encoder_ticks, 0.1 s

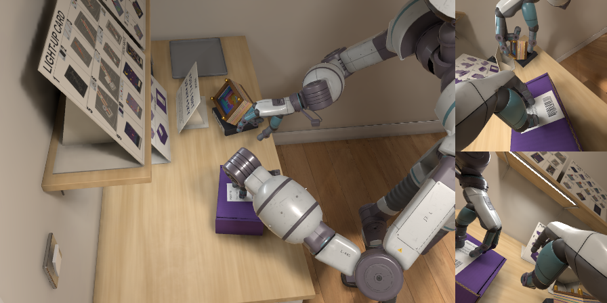R joints 39 42 -45 139 -12 -81 61, 596 -125 983, 50 -1 -86, 86 -2 50, 38, tips 21 18 153, 21 98 155, 9 54 92. L joints 60 32 -44 101 74 -80 -40, 644 44 894, 1 1 -100, -6 100 1, 26, tips 22 -35 153, 29 -81 154, 6 -81 154. Torso joints 502. Base. Camera 768 1037 2063, -6 -70 -71, -100 7 1
2496,2530,1539,3628,1907,1132,2737,38,21,18,153,21,98,155,9,54,92,2726,2410,1552,3201,2887,1141,1595,26,22,-35,153,29,-81,154,6,-81,154,502,0,0,2048

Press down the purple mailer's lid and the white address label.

2497,2529,1539,3627,1907,1131,2737,38,22,18,153,22,98,155,9,54,92,2711,2423,1552,3228,2884,1142,1607,27,22,-34,153,30,-81,155,5,-82,155,502,0,0,2048
